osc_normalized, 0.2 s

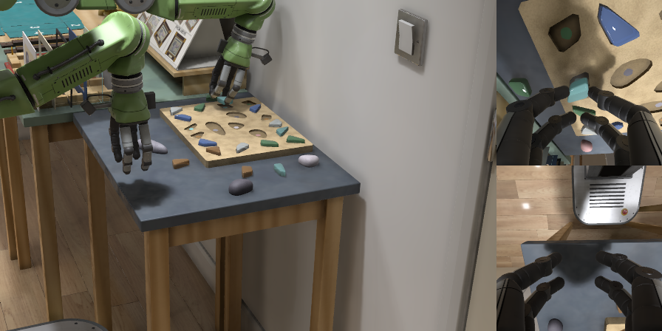R 218 -186 76, 2 0 -100, 0 100 0, 41, tips 18 -29 146, 18 29 146, -18 28 146, -18 -28 146. L 551 176 49, -34 7 -94, -21 -98 0, 21, tips 18 18 147, 18 -19 146, -18 -11 144, -18 10 144. Base. Camera -178 -1640 757, 37 83 -42, 92 -40 2

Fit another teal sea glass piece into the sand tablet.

[0.000, 0.000, 0.000, 0.000, 0.000, 0.000, 0.35, 0.000, 0.000, 0.000, 0.000, 0.000, 0.000, 0.000, 0.000, 0.000, 0.000, 0.000, 0.000, -0.001, -0.007, -0.055, -0.001, 0.000, -0.014, 0.71, 0.000, 0.048, 0.014, 0.000, -0.056, 0.019, 0.000, 0.000, 0.000, 0.000, 0.000, 0.000, 0.000, 0.000, 0.000]
